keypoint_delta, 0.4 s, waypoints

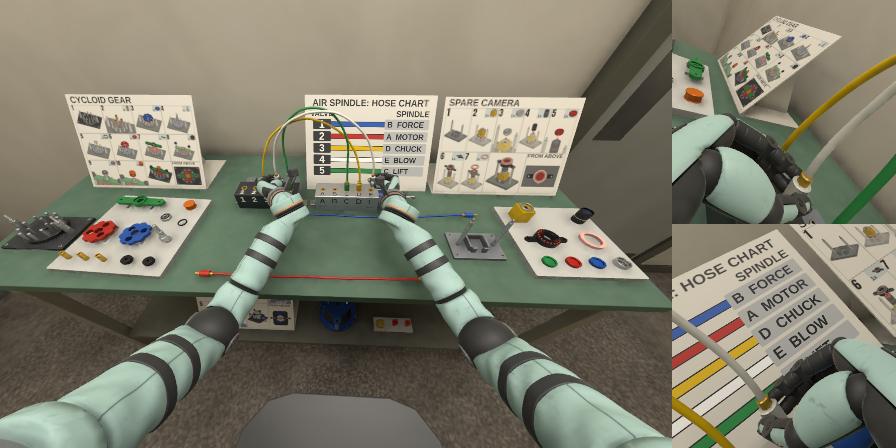R 112 408 555, -59 28 76, 79 1 61, 11, tips 12 27 104, 18 50 106, 4 51 105. L -188 412 563, 11 29 95, 99 -2 -11, 11, tips 12 -25 104, 19 -48 105, 4 -49 105. Base. Camera 515, 0 74 67, 100 1 0

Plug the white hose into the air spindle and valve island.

R500514500508502506491502493t502512496i499491496m500495498 L499512501490501500511500498t503485496i499509497m500505498 B500500500
